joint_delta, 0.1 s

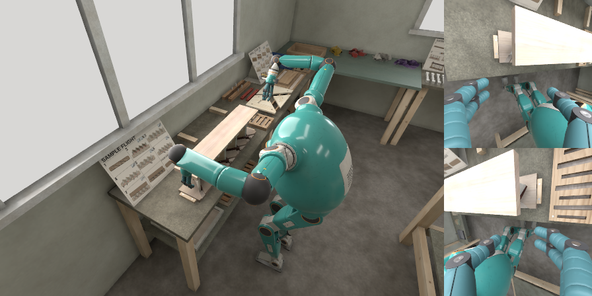R joints 87 122 -62 112 141 -79 102, 366 -370 267, 0 49 -87, 1 -87 -49, 55, tips 0 -36 145, 12 35 147, -12 35 146. L joints 86 129 -63 111 -37 78 -88, 354 405 279, 8 -47 -88, -5 -88 47, 96, tips 0 57 146, 12 -56 146, -12 -56 147. Torso joints 408. Base. Camera -129 982 1064, 40 -65 -65, -86 -52 -1

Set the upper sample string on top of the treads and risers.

done
